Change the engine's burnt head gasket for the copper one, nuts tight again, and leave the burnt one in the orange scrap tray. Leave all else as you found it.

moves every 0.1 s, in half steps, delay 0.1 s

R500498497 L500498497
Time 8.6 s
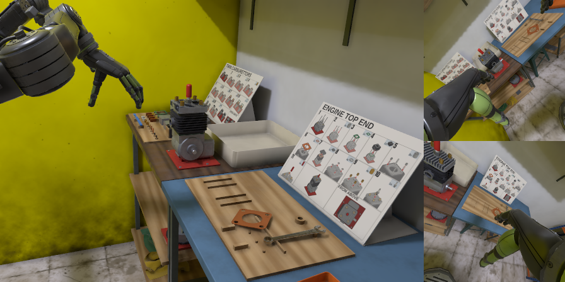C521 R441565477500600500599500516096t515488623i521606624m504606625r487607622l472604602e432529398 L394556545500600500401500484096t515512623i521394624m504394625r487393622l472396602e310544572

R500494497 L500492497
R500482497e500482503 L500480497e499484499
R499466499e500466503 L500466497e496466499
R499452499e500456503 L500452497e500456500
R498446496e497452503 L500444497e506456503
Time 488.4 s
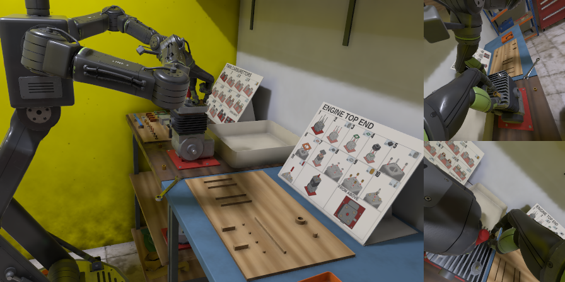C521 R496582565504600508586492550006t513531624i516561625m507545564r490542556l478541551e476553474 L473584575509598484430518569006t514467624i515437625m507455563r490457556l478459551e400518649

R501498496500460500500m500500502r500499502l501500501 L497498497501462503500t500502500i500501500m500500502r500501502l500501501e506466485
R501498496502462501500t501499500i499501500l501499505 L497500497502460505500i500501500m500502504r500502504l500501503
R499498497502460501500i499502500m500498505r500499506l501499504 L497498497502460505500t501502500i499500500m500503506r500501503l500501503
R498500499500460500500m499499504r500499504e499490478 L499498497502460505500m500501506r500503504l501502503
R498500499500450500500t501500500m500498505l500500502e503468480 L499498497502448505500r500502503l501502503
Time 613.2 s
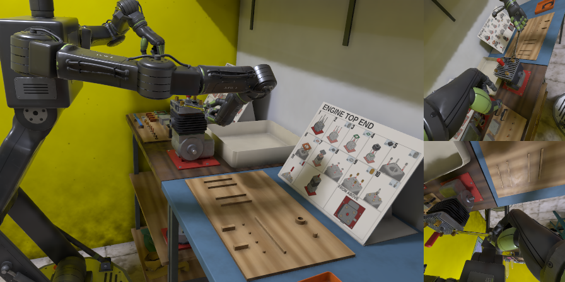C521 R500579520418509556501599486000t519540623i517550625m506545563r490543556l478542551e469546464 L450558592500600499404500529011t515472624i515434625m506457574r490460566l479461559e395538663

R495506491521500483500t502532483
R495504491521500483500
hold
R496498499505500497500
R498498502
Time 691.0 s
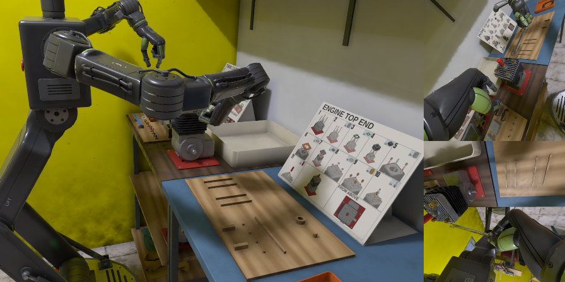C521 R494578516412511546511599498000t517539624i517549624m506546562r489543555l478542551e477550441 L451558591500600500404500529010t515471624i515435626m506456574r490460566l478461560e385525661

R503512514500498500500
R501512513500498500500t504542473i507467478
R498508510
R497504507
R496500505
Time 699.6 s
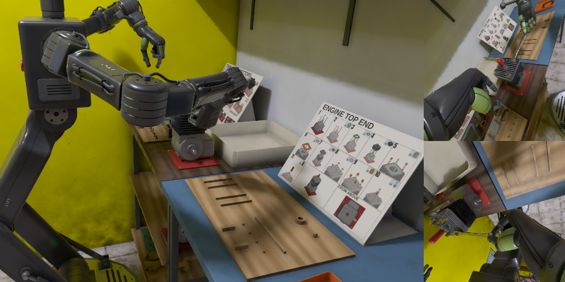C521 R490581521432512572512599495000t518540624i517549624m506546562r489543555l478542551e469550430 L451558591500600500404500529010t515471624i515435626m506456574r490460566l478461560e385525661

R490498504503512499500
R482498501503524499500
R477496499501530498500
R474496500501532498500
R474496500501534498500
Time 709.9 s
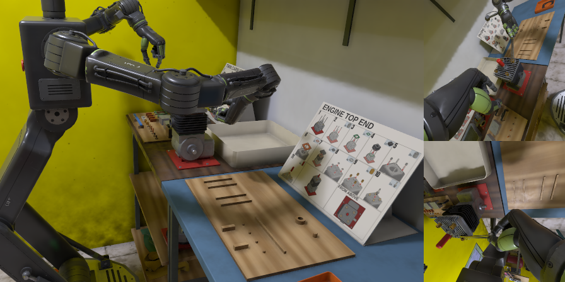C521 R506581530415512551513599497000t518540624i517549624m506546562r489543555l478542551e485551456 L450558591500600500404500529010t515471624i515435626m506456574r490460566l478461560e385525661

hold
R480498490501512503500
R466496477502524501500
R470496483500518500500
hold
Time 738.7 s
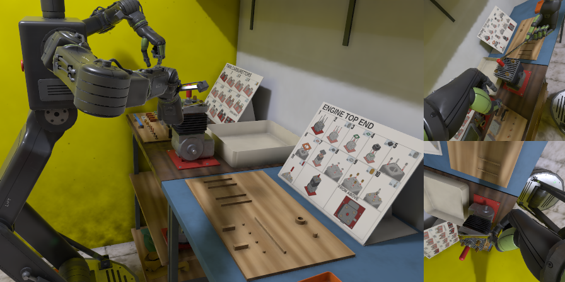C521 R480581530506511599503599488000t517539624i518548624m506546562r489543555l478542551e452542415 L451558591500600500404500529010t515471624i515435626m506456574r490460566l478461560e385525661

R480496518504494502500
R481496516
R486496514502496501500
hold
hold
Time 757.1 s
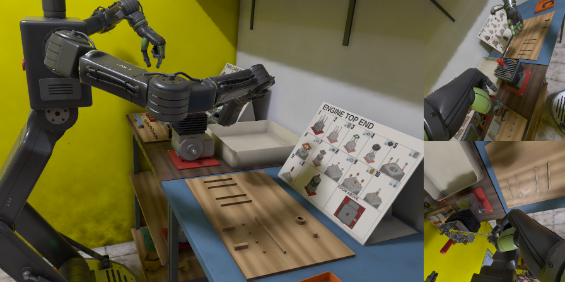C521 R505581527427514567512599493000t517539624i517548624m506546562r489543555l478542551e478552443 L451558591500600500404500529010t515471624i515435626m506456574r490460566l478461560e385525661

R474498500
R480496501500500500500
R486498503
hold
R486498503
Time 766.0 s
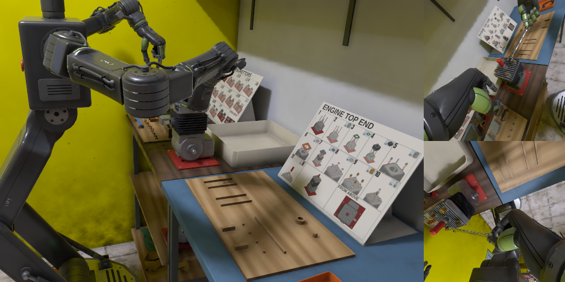C521 R484571526428524565516597483000t518539624i517548624m506546562r489543555l478542551e475547437 L451558591500600500404500529010t515471624i515435626m506456574r490460566l478461560e386525661

R512512540501486498500
R507508520501494498500
hold
R498498499
hold
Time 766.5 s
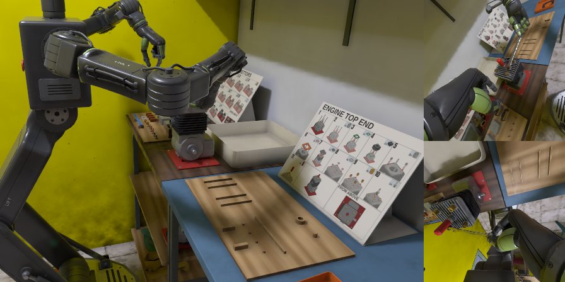C521 R485573533422525557519597483000t518539624i517548624m506546562r489543555l478542551e479549444 L451558591500600500404500529010t515471624i515435626m506456574r490460566l478461560e385525661

hold
hold
hold
hold
R500504500505498498500
R502510501508498497500
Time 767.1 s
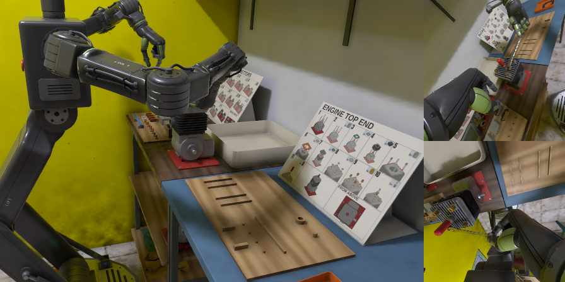C521 R486573533422525557519597485000t518539624i517548624m506546562r489543555l478542551e479549443 L451558591500600500404500529010t515471624i515435626m506456574r490460566l478461560e385525661

R500510504
R497506507
R495506507
R495504507
R496502505
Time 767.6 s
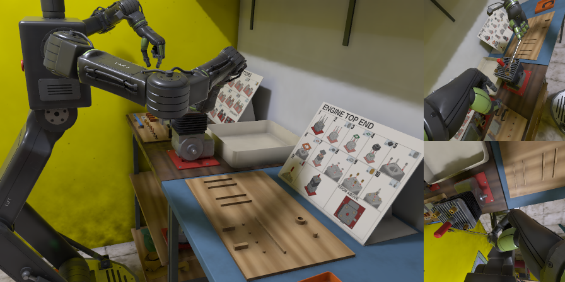C521 R486576535422524558520597487000t518539624i517548624m506546562r489543555l478542551e479550444 L451558591500600500404500529010t515471624i515435626m506456574r490460566l478461560e385525661

R496500505
R494498504
hold
R497496501
hold
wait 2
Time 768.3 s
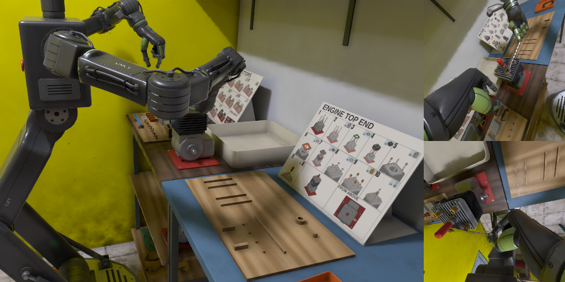C521 R485576536422524558520597487000t518539624i517548624m506546562r489543555l478542551e479551445 L451558591500600500404500529010t515471624i515435626m506456574r490460566l478461560e385525661

R503500503501498498500
R510502508501496498500
R516500509500492500500
R517498511500488500500
R519498512500486500500
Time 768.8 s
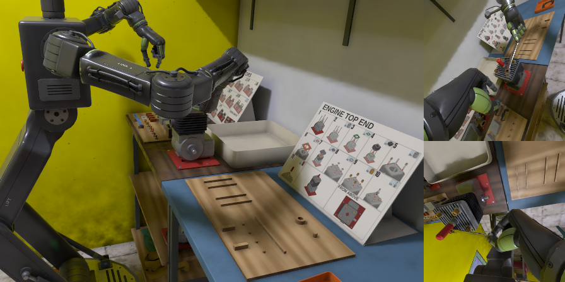C521 R489577537419524553521597488000t518539624i517548624m506546562r489543555l478542551e482551450 L451558591500600500404500529010t515471624i515435626m506456574r490460566l478461560e385525661

R517498511500486500500
R510496508500488500500
R504498506501492498500
R498498504
R495498502
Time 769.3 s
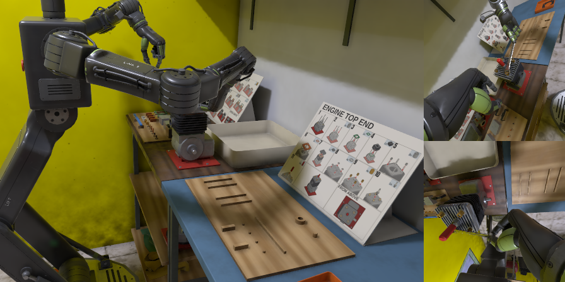C521 R491577539414525545523597490000t518539624i517548624m506546562r489543555l478542551e485551456 L451558591500600500404500529010t515471624i515435626m506456574r490460566l478461560e385525661

hold
hold
hold
R497498503500498500500
R494496504
R491496505
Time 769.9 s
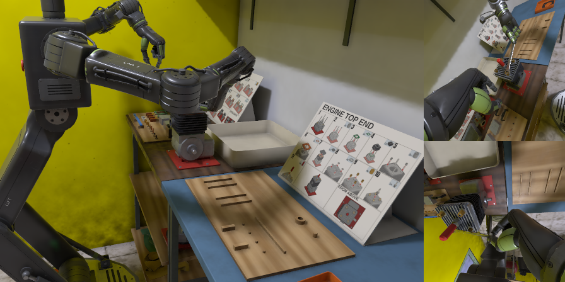C521 R491577540414525544523597490000t518539624i517548624m506546562r489543555l478542551e485551457 L451558591500600500404500529010t515471624i515435626m506456574r490460566l478461560e385525661

R490498504502500501500
R492498503
hold
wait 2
R497498503
R501498503500498500500 L502498501 B498502499
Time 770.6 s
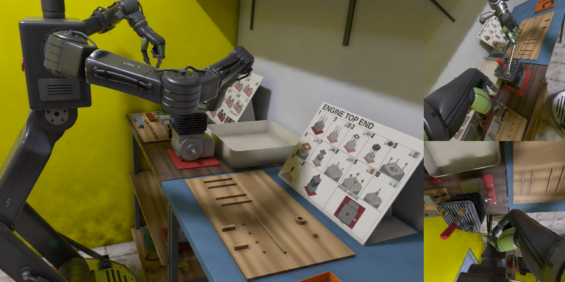C521 R490577541414525545523597490000t518539624i517548624m506546562r489543555l478542551e485551457 L451558591500600500404500529010t515471624i515435626m506456574r490460566l478461560e385525661

R507498503 L509498499 B495504498
R511498505 L511498500500498500500 B493506496
R513496505500498500500 L511498500 B491507496
R517496505 L514498502500498500500 B489508495
R521498506 L517498500 B489508495
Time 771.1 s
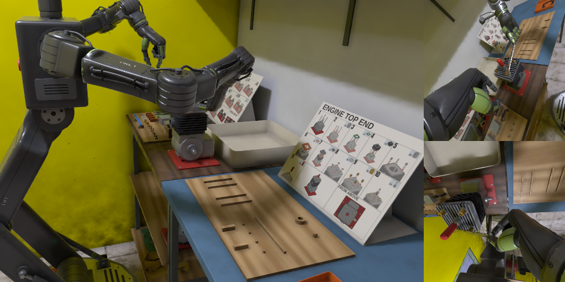C521 R490577541414525544522597490000t518539624i517548624m506546562r489543555l478542551e480551460 L451558591499600500404499529010t515471624i515435626m506456574r490460566l478461560e386525661

R521498506501498498500 L517498500501498498500 B489508495
R521498506 L519498501501496498500 B489508495
R519500507500498500500 L517500500 B490508495
R514498508 L513500501 B492506496
R508498507502498501500 L510498502498498499500 B494505497
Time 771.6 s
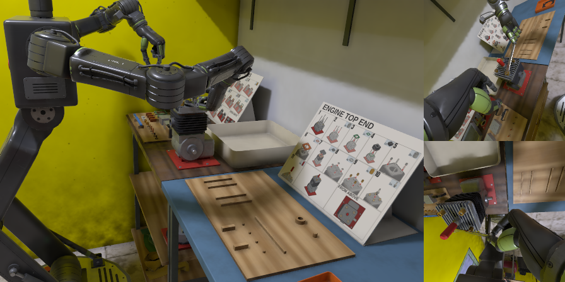C521 R490577541414525544523597490000t518539624i517548624m506546562r489543555l478542551e474550465 L450558591500600501404500529010t515471624i515435626m506456574r490460566l478461560e386525662

R504498506 L506498500 B496503498
L502498501500500500500
hold
hold
hold
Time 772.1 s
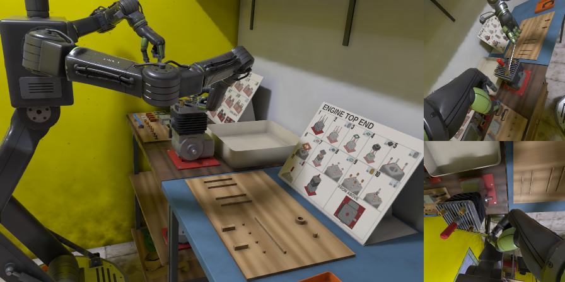C521 R490576541414525544523597490000t518539624i517548624m506546562r489543555l478542551e473550466 L451558591500600500404500529010t515471624i515435626m506456574r490460566l478461560e386525662

hold
R489498500503504499500
R482498497503510499500
R469498493503520499500
R457498488502528501500
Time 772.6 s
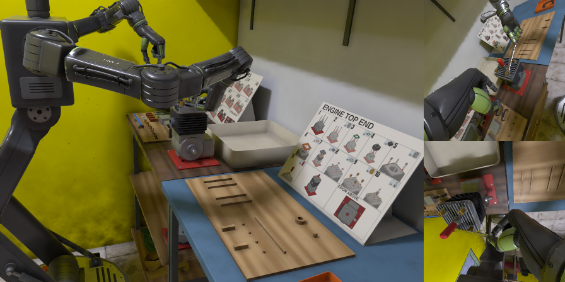C521 R488577540416525549523597490000t518539624i517548624m506546562r489543555l478542551e470551459 L451558591500600500404500529010t515471624i515435626m506456574r490460566l478461560e386525662

R448498489500532500500
R446496491500532500500
R445496494500532500500
R446498497502532501500
R446502501504530501500
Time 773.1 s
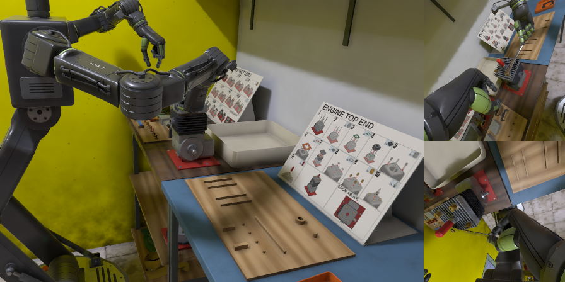C521 R477576537435525572519597484000t518539624i517548624m506546562r489543555l478542551e461551441 L451558591500600500404500529010t515471624i515435626m506456574r490460566l478461560e386525662

R445504503504530501500
R445508505506532502500
R446510508507530503500
R449510511510526502500
R457508512508522501500
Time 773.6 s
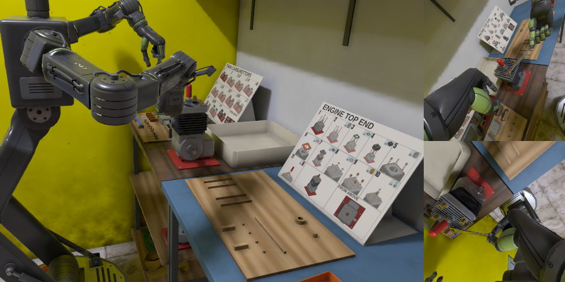C521 R466579537459520589513598484000t518539624i517548624m506546562r489543555l478542551e450550428 L451558591500600500404500529010t515471624i515435626m506456574r490460566l478461560e386525662

R471504510504512501500
hold
R491500507502500501500
hold
hold
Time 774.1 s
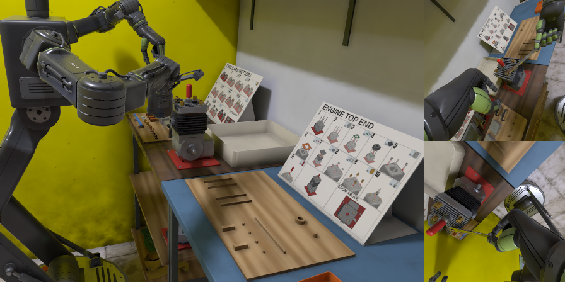C521 R462579538467517593511598486000t518538624i517548624m506546562r489543555l478542551e448550426 L451558591500600500404500529010t515471624i515435626m506456574r490460566l478461560e386525662

R476504512503508499500
R460508515506518500500
R456508520506518500500
R458506521506516500500
R465504519506512500500
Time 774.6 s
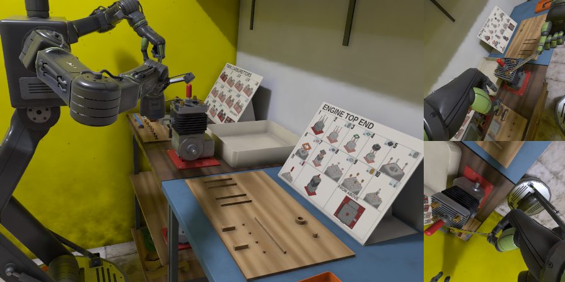C521 R457581540478514597510599488000t518538624i517548623m506546562r489543555l478542551e445549423 L451558591500600500404500529010t515471624i515435626m506456574r490460566l478461560e386525662

R472502517504506501500
R480500514502502501500
hold
hold
R496498505500494500500
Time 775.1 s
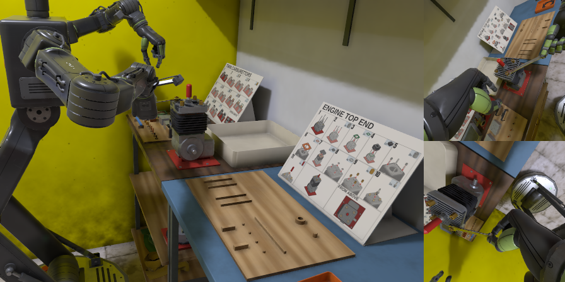C521 R454581541483512598509599490000t518538624i517548623m506546562r489543555l478542551e445550423 L451558591500600500404500529010t515471624i515435626m506456574r490460566l478461560e386525662

R504496501500490500500
R507494498498490499500
R508494496498492499500t502541476i508465475
R502494488
R497492480499498502500
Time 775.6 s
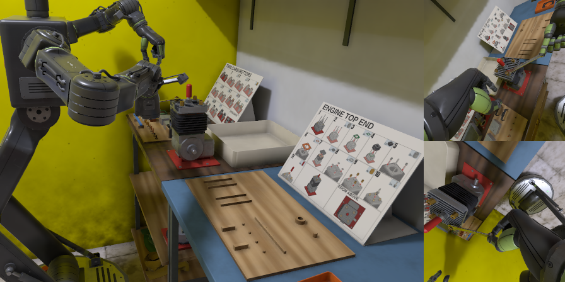C521 R455581540477513596509599489000t518539624i517548624m506546562r489543555l478542551e444549423 L450558592500600500404500529010t515471624i515435626m506456574r490460566l478461560e386525662

R503486475497492501500
R518480475494484500500
R533476480494478500500
R545476487494470500500
R557480491494462500500e549506542
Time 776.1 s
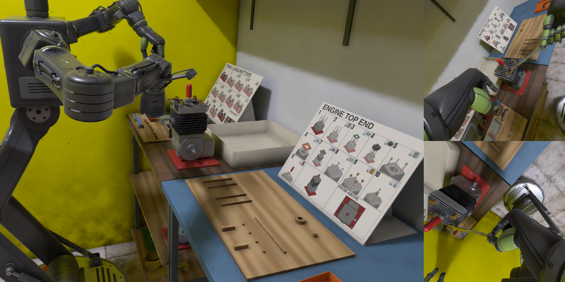C521 R460577534464518592511598485000t518539624i517548624m506546562r489543555l478542551e446548424 L450558591500600500404500529010t515471624i515435626m506456574r490460566l478461560e386525662

R564484494494458498500
R565484497494456498500
R562486500494456498500
R557490506496460499500
R555496512496464499500
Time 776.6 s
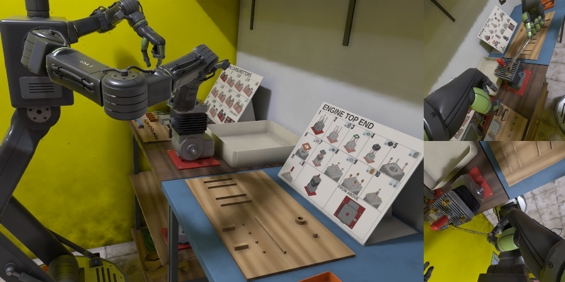C521 R477573532431523569518597486000t518539624i517548624m506546562r489543555l478542551e462550442 L451558591500600500404500529010t515471624i515435626m506456574r490460566l478461560e386525662

R553502518499464497500
R550504521501466498500
R545504521500468500500
R541504517498472499500e529480583
R522502510499482497500e517478551
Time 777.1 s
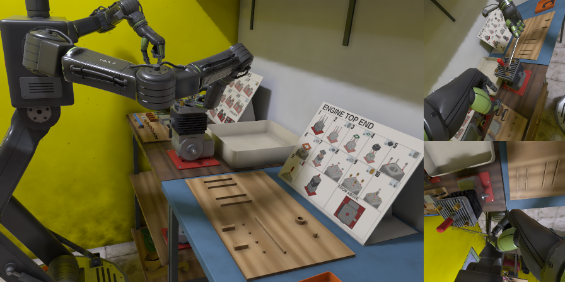C521 R491573536413523543521597492000t518539624i517548624m506546562r489543555l478542551e473548466 L451558592500600500404500529010t515471624i515435626m506456574r490460566l478461560e386525662

R506500502e506484517
hold
hold
hold
hold
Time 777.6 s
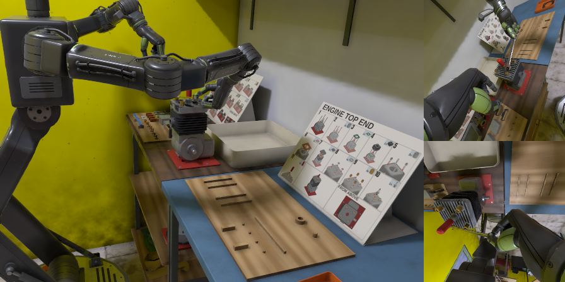C521 R493574536411524538523597492000t518539624i517548624m506546562r489543555l478542551e474546468 L450558591500600500404500529010t515471624i515435626m506456574r490460566l478461560e386525662

R497498501
hold
hold
hold
R497500501503500499500
R499504502504498495500
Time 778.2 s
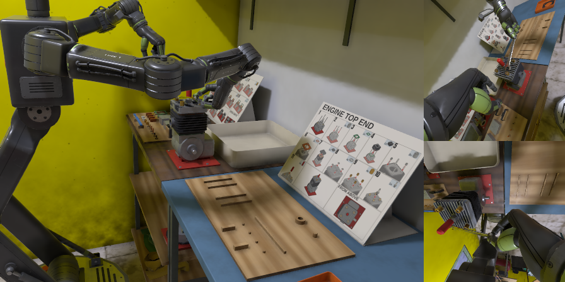C521 R493574536411524538523597492000t518539624i517548624m506546562r489543555l478542551e473546468 L450558592500600500404500529010t515471624i515435626m506456574r490460566l478461560e386525662

R497504503502500494500
R494502504501502498500
R492504504
R494504504
R494500504
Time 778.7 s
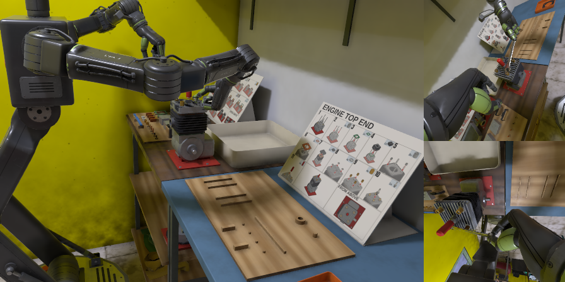C521 R492576538411526539525597494000t518539624i517548624m506546562r489543555l478542551e473547467 L450558592500600500404500529010t515471624i515435626m506456574r490460566l478461560e386525662

R494498504
R495498502
R495498502
hold
hold
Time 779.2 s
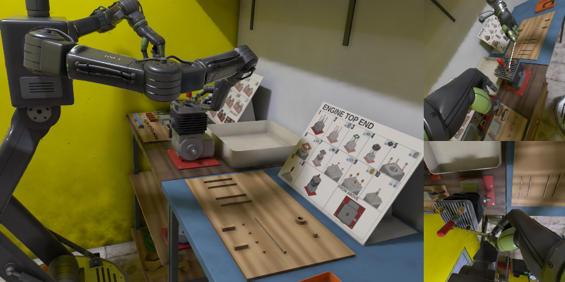C521 R492576538412526539525597494000t518539624i517548624m506546562r489543555l478542551e473547467 L450558591500600500404500529010t515471624i515435626m506456574r490460566l478461560e386525662

hold
R502498505
R507498509500496500500
R512498513500492500500
R516498514500488500500
R518498515500486500500
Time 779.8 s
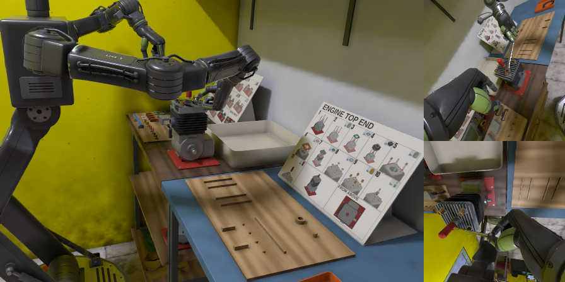C521 R494576540410526535525597494000t518539624i517548624m506546562r489543555l478542551e475546474 L450558591500600500404500529010t515471624i515435626m506456574r490460566l478461560e386525662

R513498516500486500500
R507498511500488500500
R502498507501492498500
R497498503
hold
